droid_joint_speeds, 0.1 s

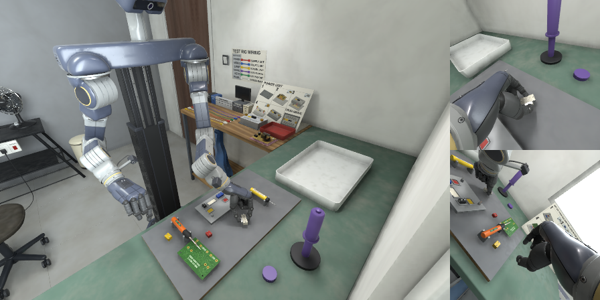R joints -25 -29 42 126 42 -49 -39, 391 -261 125, 37 -6 -93, 87 36 33, 17, tips 15 25 124, 14 70 126, 7 43 74, -10 40 66, -21 39 59. L joints -29 27 -10 68 -38 -78 107, 568 18 42, 37 -19 -91, -54 -84 -4, 9, tips 15 -28 125, 15 -61 126, 7 -44 66, -10 -41 59, -22 -40 53. Torso joints 654. Base. Camera 897 -365 631, -63 58 -52, 68 73 -2

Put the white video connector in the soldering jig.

[0.00, 0.01, 0.00, 0.00, -0.01, -0.01, 0.00, 0.82, 0.000, 0.000, 0.000, 0.000, 0.000, 0.000, 0.000, 0.000, 0.000, 0.000, 0.000, 0.000, 0.000, 0.000, 0.000, 0.12, -0.31, -0.06, 0.78, 0.26, -0.03, -0.95, 1.00, 0.000, 0.000, 0.000, 0.000, 0.000, 0.000, 0.000, 0.000, 0.000, 0.001, 0.001, 0.011, 0.008, 0.000, 0.012, 0.000, 0.000, 0.000, 0.00]
